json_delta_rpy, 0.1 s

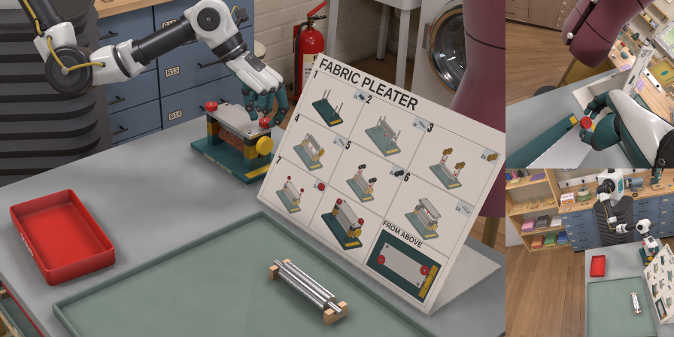R 528 -414 118, 0 1 -100, 89 -47 -1, 28, tips 16 26 124, 24 70 125, 6 69 125, -10 40 60, -22 40 54. Base. Camera 429 -1702 786, 5 85 -52, 100 -6 0

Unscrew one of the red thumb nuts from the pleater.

{"arm": {"position": {"x": 0.3, "y": 0.6, "z": -1.5}, "rotation": {"roll": 0.2, "pitch": -0.1, "yaw": -1.8}, "grip": 0.17, "thumb": {"thumb_x": -0.6, "thumb_y": -0.9, "thumb_z": 0.0}, "index": {"index_x": 0.1, "index_y": -4.0, "index_z": 0.0}, "middle": {"middle_x": 0.0, "middle_y": 1.1, "middle_z": 0.1}}}
